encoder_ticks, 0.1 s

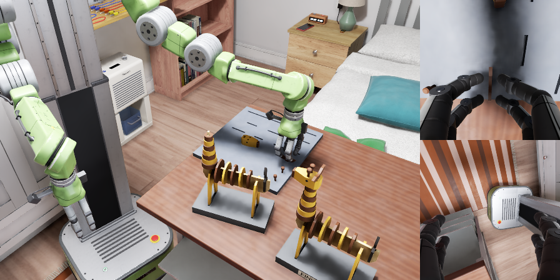R joints 4 -37 96 30 136 127 -48, 389 -194 92, -23 0 -97, -97 1 23, 126, tips 18 -74 147, 18 74 147, -18 74 147, -18 -74 147. L joints 26 33 24 30 32 -104 -69, 580 468 52, 0 0 -100, -25 97 0, 18, tips 19 17 146, 18 -17 146, -18 -17 146, -18 17 146. Torso joints 800. Base. Camera 1160 -315 855, -62 48 -62, 63 78 -3
2088,1623,3138,2387,3592,3489,1501,126,18,-74,147,18,74,147,-18,74,147,-18,-74,147,2347,2422,2325,2385,2410,863,1263,18,19,17,146,18,-17,146,-18,-17,146,-18,17,146,800,0,0,2048

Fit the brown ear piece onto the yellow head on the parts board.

2088,1622,3138,2387,3592,3489,1500,126,18,-74,147,18,74,147,-18,74,147,-18,-73,147,2348,2439,2290,2376,2391,902,1245,14,19,14,146,18,-14,146,-18,-14,146,-18,14,146,800,0,0,2048
